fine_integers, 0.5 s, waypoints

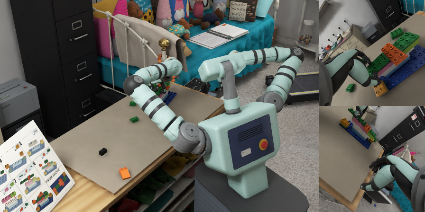R 463 -180 95, 0 0 -100, 93 37 0, 50, tips 13 8 104, 20 71 106, 5 70 105. L 584 83 84, 0 -9 -100, -83 -55 5, 16, tips 14 -20 91, 14 -59 91, 5 -38 53. Base. Camera -896 1015 1092, 72 -46 -53, -54 -84 -1
46330,-17999,9479,17631,26001,-36,4976,1272,804,10431,1954,7054,10555,515,7026,10507,58388,8347,8351,27006,-14476,678,1609,1438,-1979,9056,1446,-5938,9092,510,-3757,5264,0,0,0

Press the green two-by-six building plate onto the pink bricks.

46324,-18008,9500,17630,25999,-36,5080,1224,759,10415,1948,7059,10543,511,7114,10498,58303,8233,9742,27005,-14486,669,2323,1344,-1358,9082,1402,-6495,9108,510,-3708,5460,11,6,3
